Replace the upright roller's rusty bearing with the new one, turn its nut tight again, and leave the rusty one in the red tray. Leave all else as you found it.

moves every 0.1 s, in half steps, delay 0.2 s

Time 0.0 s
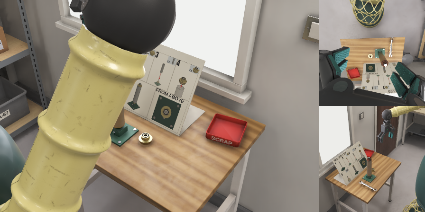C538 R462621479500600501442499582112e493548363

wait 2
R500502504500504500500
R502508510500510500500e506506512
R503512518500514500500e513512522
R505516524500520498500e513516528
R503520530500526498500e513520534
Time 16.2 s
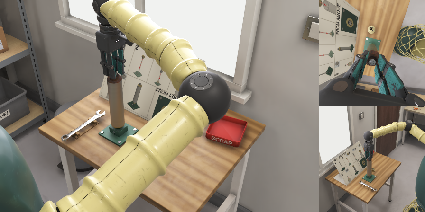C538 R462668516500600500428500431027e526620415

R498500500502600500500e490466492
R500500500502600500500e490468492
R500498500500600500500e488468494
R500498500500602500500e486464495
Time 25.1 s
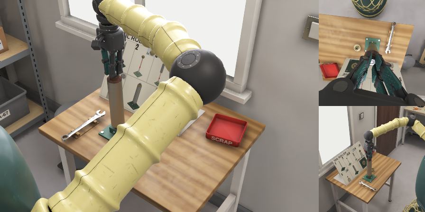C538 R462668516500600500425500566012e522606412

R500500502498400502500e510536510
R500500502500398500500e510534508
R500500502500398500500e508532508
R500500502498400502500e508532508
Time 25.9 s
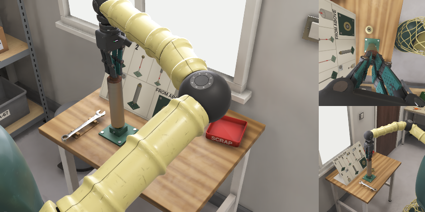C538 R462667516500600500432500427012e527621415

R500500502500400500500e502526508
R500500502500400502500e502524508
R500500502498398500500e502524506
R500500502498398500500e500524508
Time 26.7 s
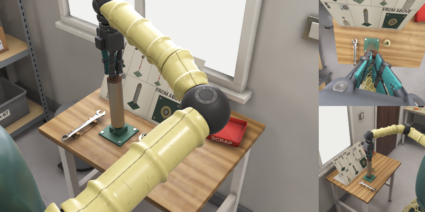C538 R462667516500600500572500431012e528632418

R500498502498406502500e498514506
R500494502498442500500
R500492500500480500500e498484498
Re500480494
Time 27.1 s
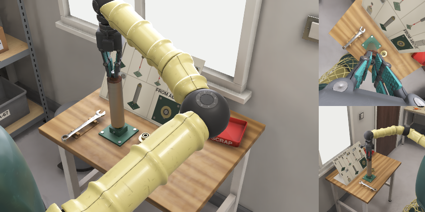C538 R463667516500600500600500499012e528636419

R500496500
hold
hold
R494480496e496468494
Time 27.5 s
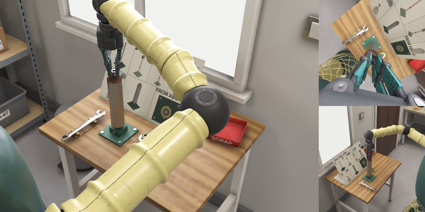C538 R463666516500600500600500508012e528633418

R486462491e492440488
R465464475
R447484462
R436522456e498502502
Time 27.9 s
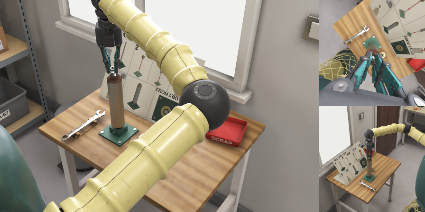C538 R461662515500600500600500508012e527626417

R432556455e502524508
R440582460e504538510
R453596470e506546510
R463610475e506556512
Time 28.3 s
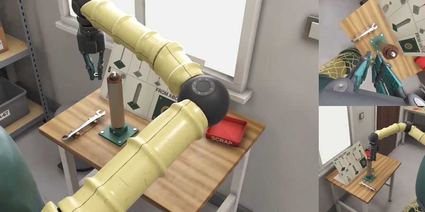C538 R448666506501600500600499508012e527625417

R473610481e506554510
R477614483e506560510
R483614487e504562510
R488614492e500560510
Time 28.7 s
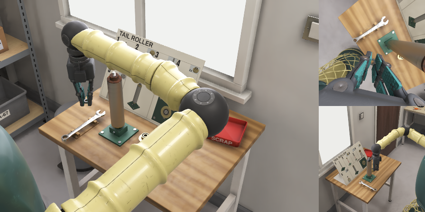C538 R439689500500600500600500508012e528636419

R490612494e500558508
R494610494e500556506
R498604496e498556506
R500580498e498546504
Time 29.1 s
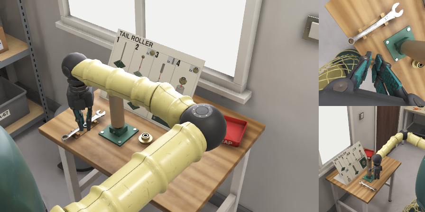C538 R436715498500600500600500508012e528650422

R500554498e500532502
R500532500
R500518500
R500506500
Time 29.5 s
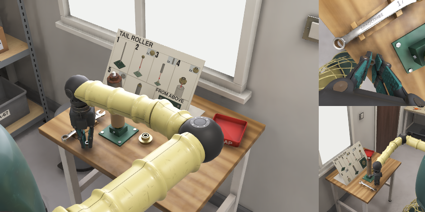C538 R436733498500600500600500508012e528660422

hold
hold
R500506500500500500515
hold
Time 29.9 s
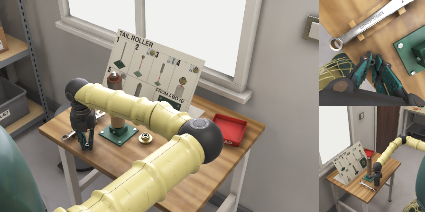C538 R436735498500600500600500508012e528660422

hold
hold
hold
hold
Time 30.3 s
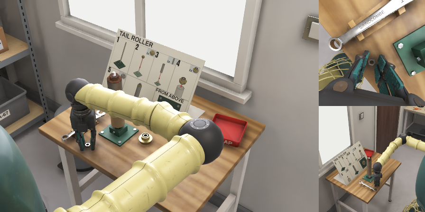C538 R436735498500600500600500508027e528661422

R500482500500500500525
R500456500
R500422500e500460498
R502398502e504454494
R504388504e502448494
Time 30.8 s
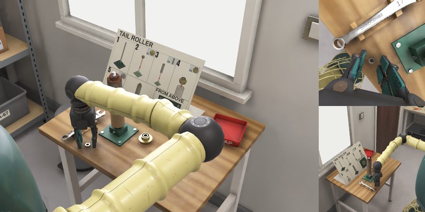C538 R436731498500600500600500508051e528657422

R504384504e498438494
R506388506e496442494
R510386508e494440494
R514386509498500500500e494440492
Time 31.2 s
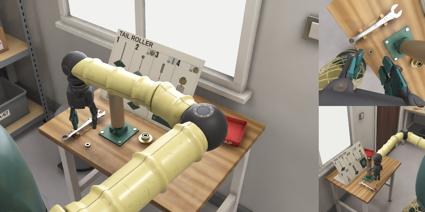C538 R437707498500600501600500508052e529646420

R517386513e492444492
R525388519e490444492
R531392523e490448492
R541400528e492456492
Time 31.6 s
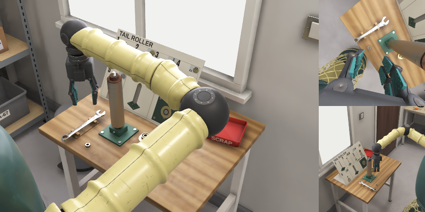C538 R440681501500600500600500508052e528633419

R553412536
R562444542e491446484
R564480544e493458486
R557518538e504500496
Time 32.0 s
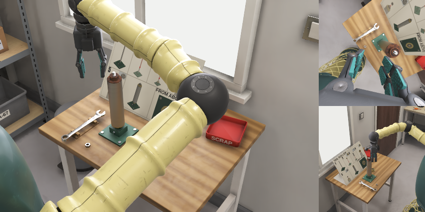C538 R449659507499600500600501508052e526622416

R547550532e510528504
R527562519e510530504
R508556506e510528502
R500542500
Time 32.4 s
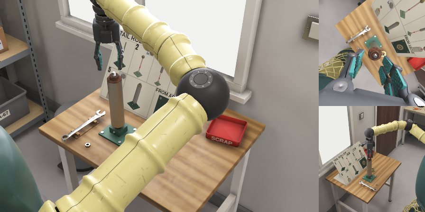C538 R461661515499600500600501508052e526620415

R500530500500500500460
R500514500500500500460
R498504500500500500460
R500500498500500500460
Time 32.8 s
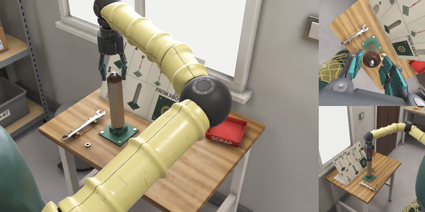C538 R463671516500600500600500508052e527625416

R500500500
hold
hold
hold
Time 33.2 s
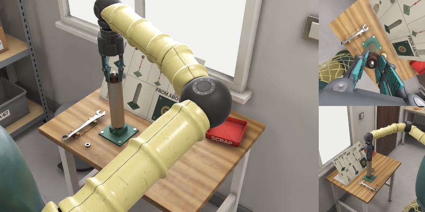C538 R462672516499600500600501508029e528625416

R500484500
R500468500e496486498
R500462498e496484498
R500462500e494482498
R504448500500504498500e492476496
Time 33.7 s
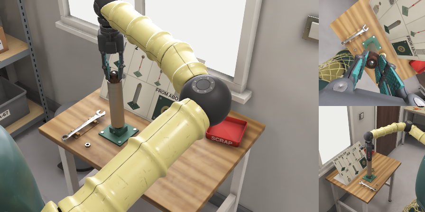C538 R463668516499600500600501508029e527623416

R516438499500508498500
R546450500500512500500
R580472501500516500500e523492471
R606496500500518500500e535512467
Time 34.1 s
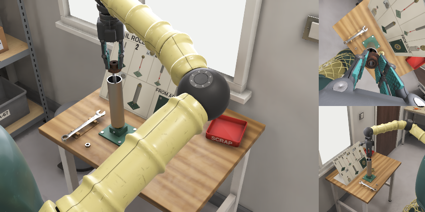C538 R464658516500600500600500505029e526618415

R616516502500518500500e539518463
R616532502500518500500e537522465
R616540502500518498500e535526467
R616546500500518498500e533530469
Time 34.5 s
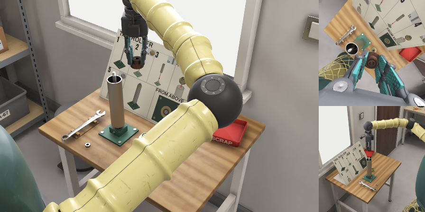C538 R486656517500600500600500492029e532619408

R612548500502518500500e531532473
R610554500502518500500e527532477
R606556502500518498500e521532481
R606562502500518498500e519536485
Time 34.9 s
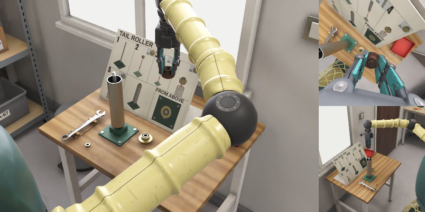C538 R512666517499600500598501478029e540626401

R602564502500518498500e517538485
R600568500502518498500e516538491
R598574500502518498500e514542493
R592578503500518498500e508546500
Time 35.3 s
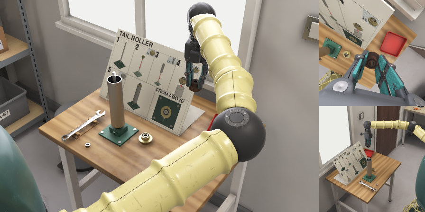C538 R535680517499600499593500464029e544634398

R588584503500518498500
R578592503500518498500
R566592502502516498500e502550508
R544584500502514498500e504554504
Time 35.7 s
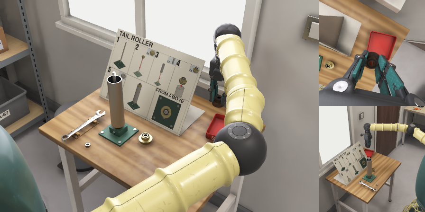C538 R557698517499600499588500452029e546644398

R524570501502510500500e502542500
R508540502
R498516502500502498500
hold
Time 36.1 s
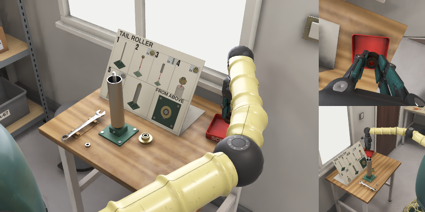C538 R568717517499600500582500442029e546654399

hold
hold
R500520500
R500540500
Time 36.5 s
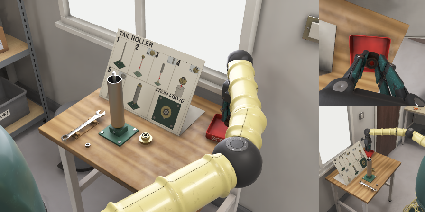C538 R568719518500600500581500442029e546655400

R498548500
R500540500
R500528500e502520500
R500514500e500516500
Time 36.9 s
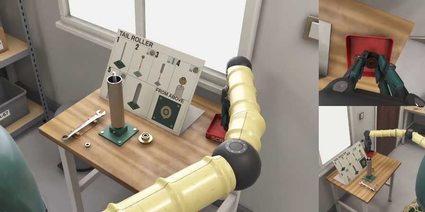C538 R568726518500600500581500442029e546658400

R500506498
hold
hold
hold
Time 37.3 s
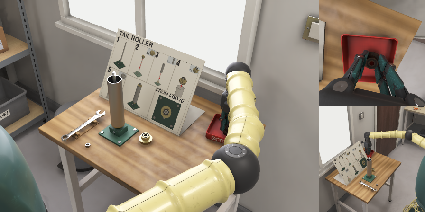C538 R568730518500600500581500442029e546661400

R500502500500500500513
hold
hold
hold
hold
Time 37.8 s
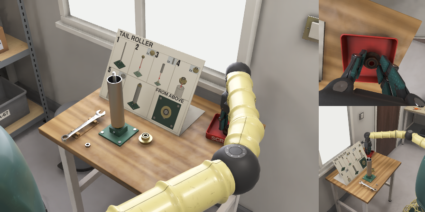C538 R568731518500600500581500442043e546661400

hold
R498476500500500500518
R498448500
R492416500e502460496
R482396499e502448492
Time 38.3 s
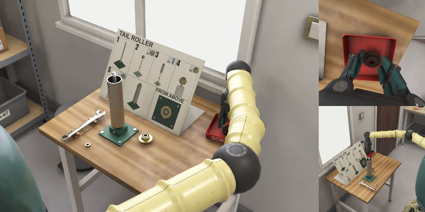C538 R568727518500600500581500442056e546660400

R466390495e503444486
R448394492e503446484
R424412489e503450484
R405434486e503458484
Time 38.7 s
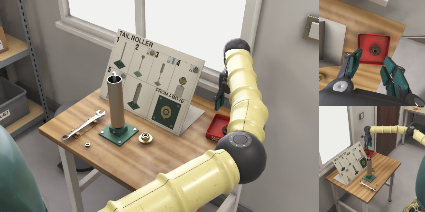C538 R562705517500600500581500442060e547649398

R391458484e503468484
R385480484e502480490
R381502484e500494498
R379518485e498502504
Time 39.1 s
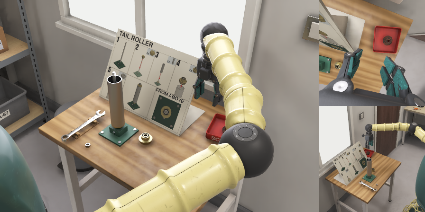C538 R541692514501600501581500442060e548639393

R383532482e498508506
R385542482e496516512
R391554484e495522516
R399566486e493528520
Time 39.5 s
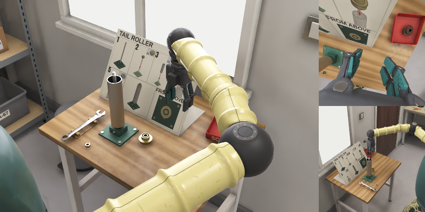C538 R515696510501600500581499442060e548639393

R409578487e491536524
R424584489e491542524
R448576492e495538516
R472560497e496528510
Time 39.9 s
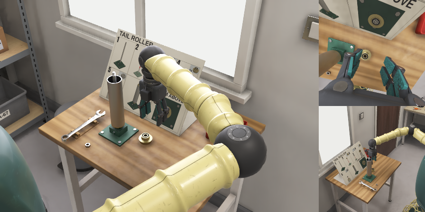C538 R494712507501600500581500442060e546644398

R488534498e498520506
R498514498
hold
R500500500
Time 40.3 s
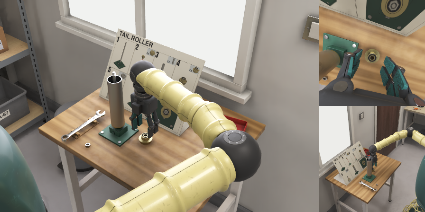C538 R488723506500600500581500442060e545651401

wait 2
R500520500500500500488
R500540500e500522502
R500540500e500522502
R500526500e498516504
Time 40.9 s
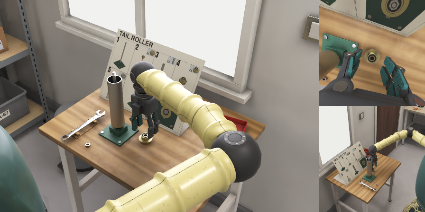C538 R488725506500600500581500442060e545652401

R500512500
hold
hold
R498498500500500500460
